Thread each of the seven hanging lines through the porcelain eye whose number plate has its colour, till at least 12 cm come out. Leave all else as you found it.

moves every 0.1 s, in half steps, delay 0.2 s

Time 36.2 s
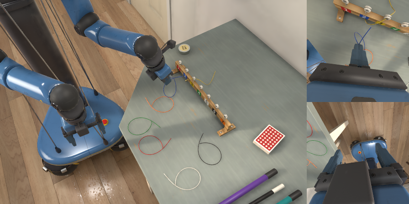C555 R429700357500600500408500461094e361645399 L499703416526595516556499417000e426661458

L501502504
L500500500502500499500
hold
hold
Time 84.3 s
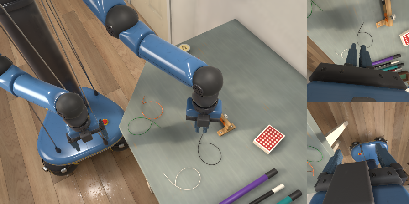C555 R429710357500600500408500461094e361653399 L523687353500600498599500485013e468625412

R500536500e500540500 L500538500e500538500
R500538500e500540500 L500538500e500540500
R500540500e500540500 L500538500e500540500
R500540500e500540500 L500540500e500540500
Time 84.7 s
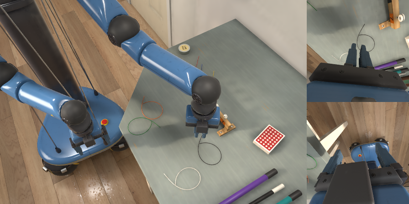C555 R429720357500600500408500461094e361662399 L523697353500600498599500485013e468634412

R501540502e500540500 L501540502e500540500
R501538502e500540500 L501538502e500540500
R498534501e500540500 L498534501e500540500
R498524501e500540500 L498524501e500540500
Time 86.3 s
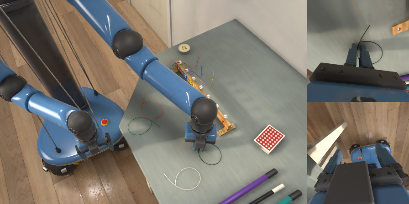C555 R429734357500600500408500461094e361678399 L523718350499600499599500486013e469646409

hold
hold
L500502500500500500487
hold
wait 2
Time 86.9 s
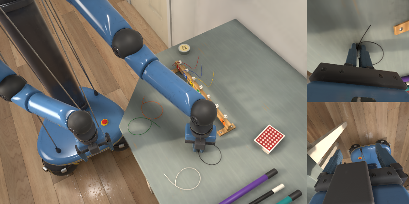C555 R429734357500600500408500461094e361678399 L522719350500600499599500486013e469644408

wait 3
L500502500
hold
hold
L500486504504510499500
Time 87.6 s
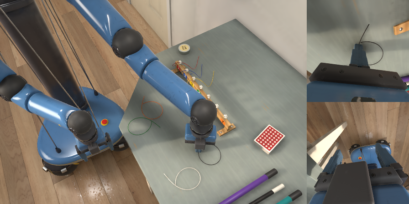C555 R429734357500600500408500461094e361678399 L522719350500600499599500486000e469644408

L495470510510522498500
L491448521518538496500
L487432533523554492500
L484436544524564489500
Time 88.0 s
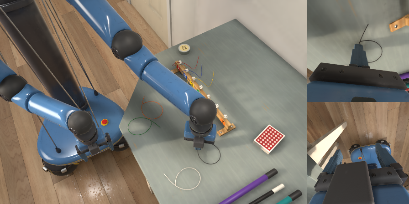C555 R429734357500600500408500461094e361678399 L522714352501600504597500475000e469646408

L482450556523568487500
L483468564520568484500
L484482566517566483500
L485490552514550486500
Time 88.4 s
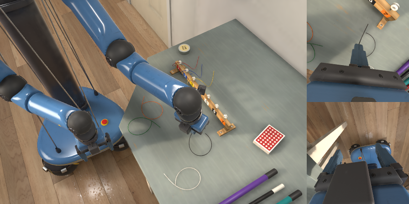C555 R429734357500600500408500461094e361678399 L519701362516597516573499432000e461658412

L491494533508530493500
L495498517505516496500
hold
hold
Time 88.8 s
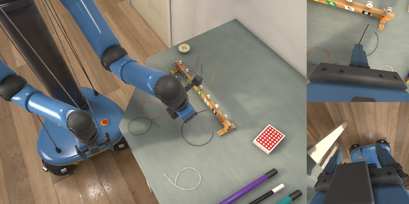C555 R429734357500600500408500461094e361678399 L516699372530594516548500412000e452672420

hold
hold
hold
L513508506500492500500
L527518509500484500500
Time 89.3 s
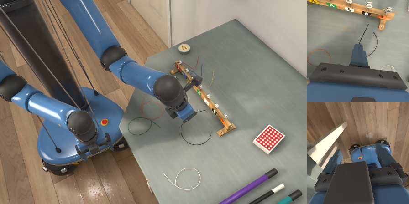C555 R429734357500600500408500461094e361678399 L516699372530594516547500412000e452673421

L531520510500482500500
L529518510498482501500
L522512509
L515502507
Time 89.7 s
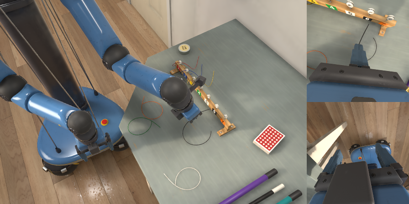C555 R429734357500600500408500461094e361678399 L521703373529594519555501416000e455671420

L511498507
L513498506
L515498507
L516500509501502497500
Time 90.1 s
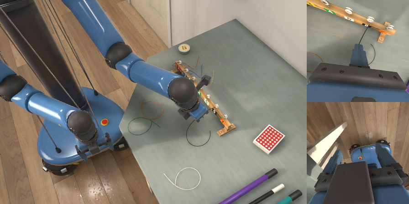C555 R429734357500600500408500461094e361678399 L525704375527594520559500419000e457669421

L521502516507516491500
L524504523511530483500
L527504522511538479500
L528500519511540477500
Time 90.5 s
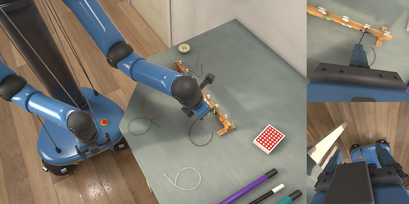C555 R429734357500600500408500461094e361678399 L529704377531593520554500416000e458670422

L526498514509536478500
L522496509506530481500
L514496503502516489500
hold
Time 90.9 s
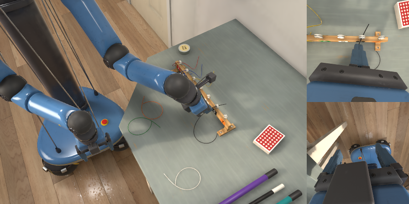C555 R429734357500600500408500461094e361678399 L535705381551585515528500404000e452677428

L500500500500500500500
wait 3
L499498503500500500540
L498498501500500500540
L500500500500500500540
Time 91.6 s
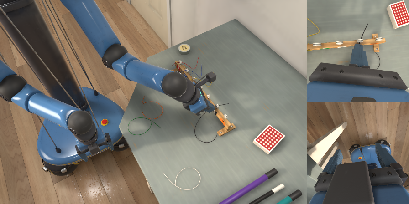C555 R429734357500600500408500461094e361678399 L537704382556582512521500402000e451679430

L500500500500500500540
L500500500500500500540
L500498500500500500540
L500498500500500500539
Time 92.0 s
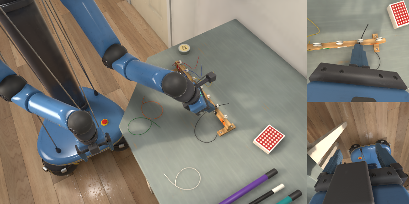C555 R429734357500600500408500461094e361678399 L537704382556582512521500402000e451679430

hold
hold
hold
L503498501499498503500
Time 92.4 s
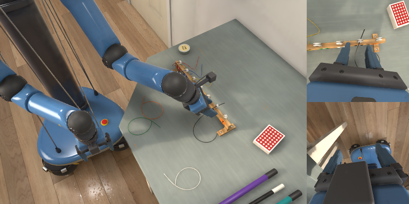C555 R429734357500600500408500461094e361678399 L537704382556582512521500402042e451679430

L517492505495488510500
L528486507494480517500
L532484505493478522500
L532490505491478522500
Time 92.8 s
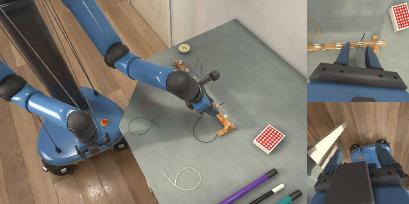C555 R429734357500600500408500461094e361678399 L539703382551585514527499404042e453677429

L530492506491478522500
L525496505492480518500
L514496503495490510500
hold
